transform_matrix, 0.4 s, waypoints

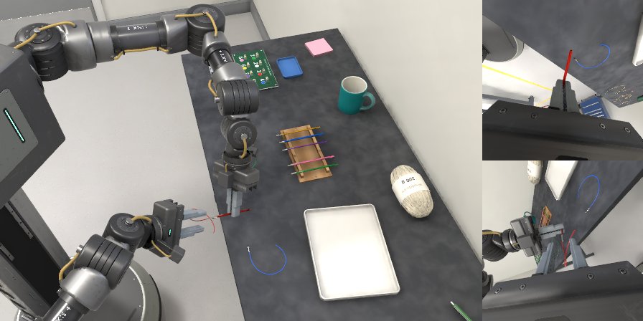R 504 147 164, 35 74 -57, 11 -64 -76, 28. L 545 239 102, 14 -49 -86, 93 -22 28, 3. Camera 857 -299 1081, -29 55 -78, 90 44 -3
right matrix: 0.931 0.107 0.348 0.504 -0.204 -0.639 0.741 0.147 0.302 -0.761 -0.574 0.164; gripper: 0.028
left matrix: 0.326 0.935 0.141 0.545 0.844 -0.221 -0.488 0.239 -0.425 0.278 -0.861 0.102; gripper: 0.003

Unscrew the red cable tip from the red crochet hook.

right matrix: 0.937 -0.040 0.346 0.512 -0.300 -0.594 0.746 0.164 0.176 -0.803 -0.569 0.152
left matrix: 0.327 0.935 0.141 0.545 0.844 -0.221 -0.489 0.239 -0.426 0.278 -0.861 0.103; gripper: 0.000
